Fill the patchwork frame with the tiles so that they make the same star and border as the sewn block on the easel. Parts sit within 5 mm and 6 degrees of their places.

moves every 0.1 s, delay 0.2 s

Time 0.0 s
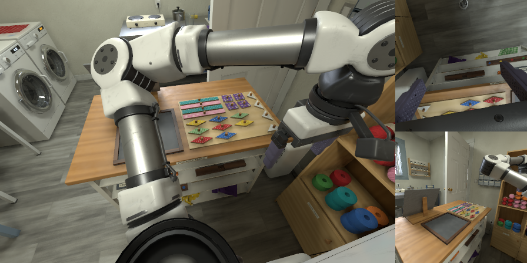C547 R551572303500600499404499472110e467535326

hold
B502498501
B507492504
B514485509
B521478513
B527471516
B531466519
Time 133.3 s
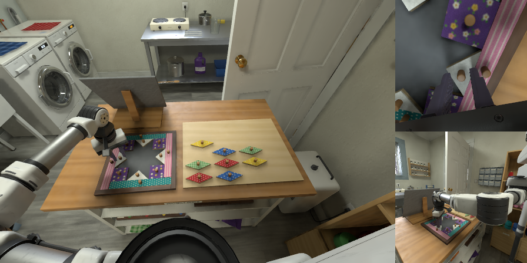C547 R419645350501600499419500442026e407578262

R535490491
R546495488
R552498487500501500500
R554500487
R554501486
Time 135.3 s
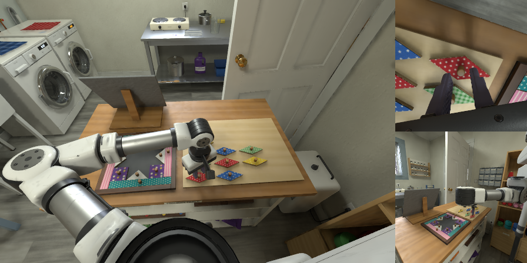C547 R502640328500600500417500444026e418576296

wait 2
R500504500
R500508500
R500510500
R500510500e501509500
R500508500
R500506500
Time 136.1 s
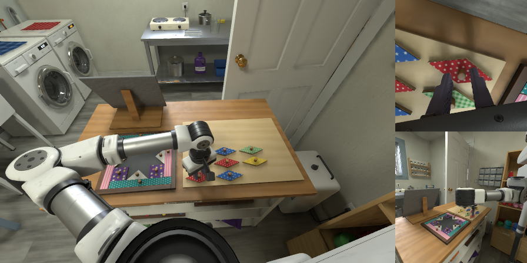C547 R503642328501600500417500444026e419578296

hold
hold
hold
R500500500500500500474
hold
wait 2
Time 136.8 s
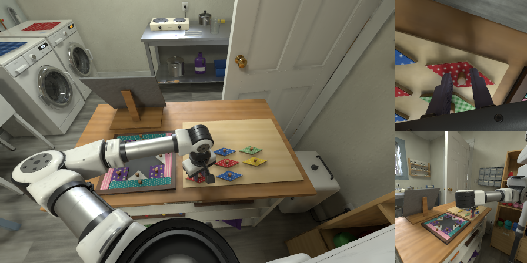C547 R503646328501600500417500444026e419581296

hold
hold
R500496500
R500490500
R497484501
R493481502500499500500
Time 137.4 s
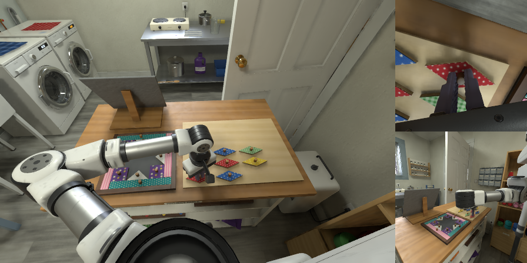C547 R503646328501600500417500444011e419581296

R484481504500497500500
R474485506500496500500
R463491509500494500500
R455496510499493500500
R451499511499492500500e486501463
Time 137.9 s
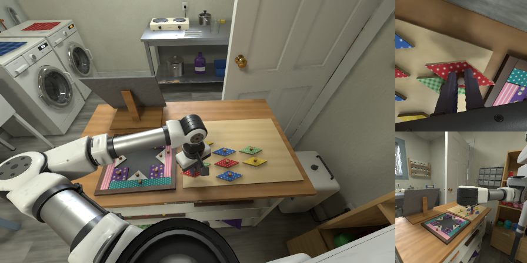C547 R496637330501600500419500441011e415575290

R451500512500492500500e489502466
R451501512501492501500e490500468
R450500511500492501500e493499472
R450500511500492500500
R451500512500493500500
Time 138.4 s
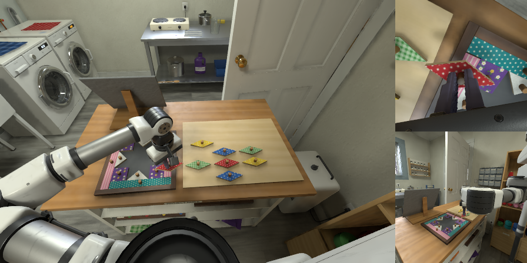C547 R471636336501600500428501430011e408575271

R451500512500493501500
R451500511500492501500
R453500511501492500500
R458500510501493500500
R466502508500495501500
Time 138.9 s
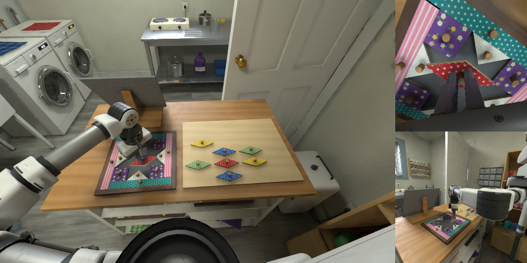C547 R447636341501600499438500422011e406575261

R475506505500496501500
R485511503
R493515502
R498515501
R500511500
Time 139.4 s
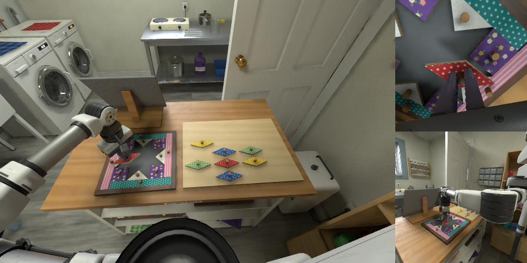C547 R429639345502600500446501416011e406575259

R500506500
hold
hold
R500500500
hold
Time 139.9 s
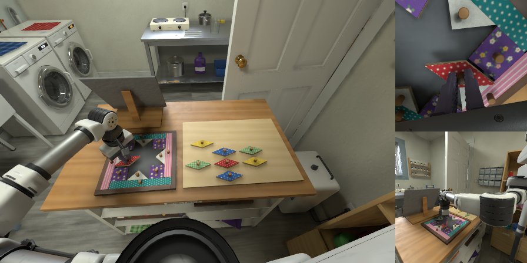C546 R428644346501600500446501416011e406578259

hold
R500502500
R500503500e500505499
R500504500
R499505500
R498505499
R497505499
R498504499
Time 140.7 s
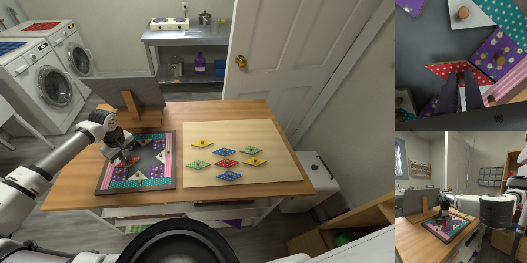C547 R428645346502600500446501416011e406579259

R499503499
hold
hold
hold
hold
R499500500499500500515
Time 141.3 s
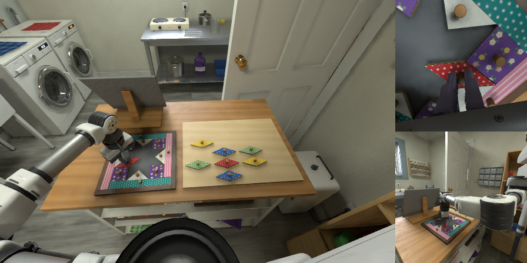C547 R427647345502600500446501416011e406580258

hold
hold
hold
hold
R501500500
R501497500
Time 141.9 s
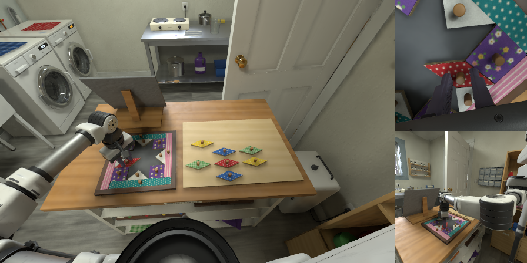C546 R427647345502600499446500416026e406580259

R500492500
R503487501
R508484503
R517485506
R527488509500501500500
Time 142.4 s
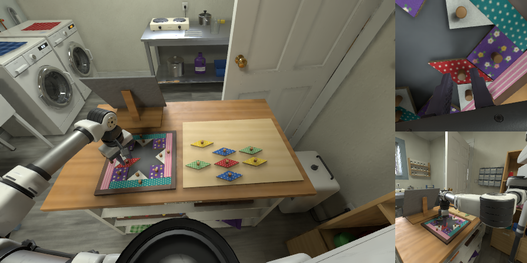C546 R428643346501600499446500416026e406578259

R538492513
R546497515500502500500
R551500516500502500500
R552500517500502500500e510503538
R551500517500502500500e512504538
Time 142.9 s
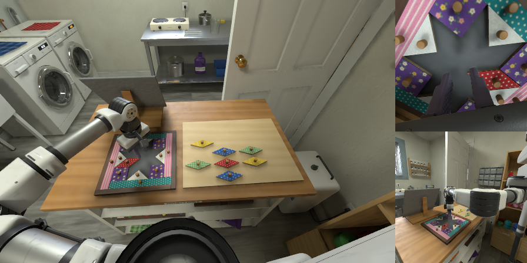C546 R446639351501600499444500417026e408575269

R551500516500502499500e515504539
R551500516501502499500e518502540
R551501517501502500500e520502540
R551501517500502500500
R551499517500502500500
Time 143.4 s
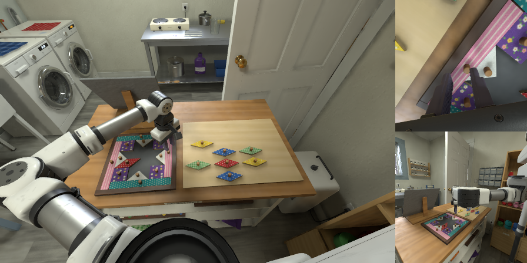C546 R471639360501600499442500419026e415577290

R549500515500502500500
R545500514500502500500
R537501512
R528503510501501499500
R519505507
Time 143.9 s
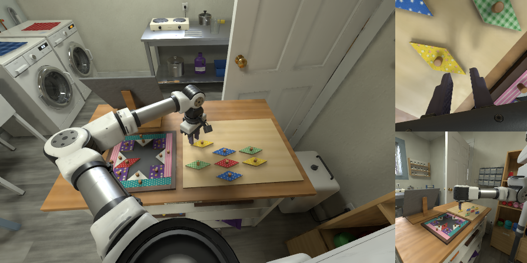C547 R499639369500600498439499421026e429577310

R511506504500501500500
R505505501
hold
R500500500
hold
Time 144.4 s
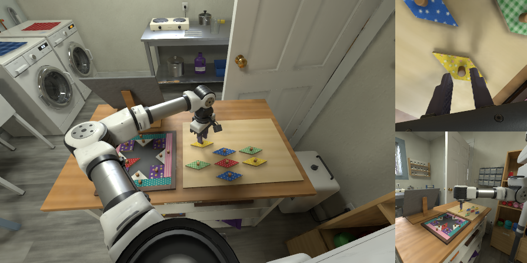C547 R506641371501600499438499422026e435578317

hold
R500504500
R500508500
R500511500
R500511500
R500508500
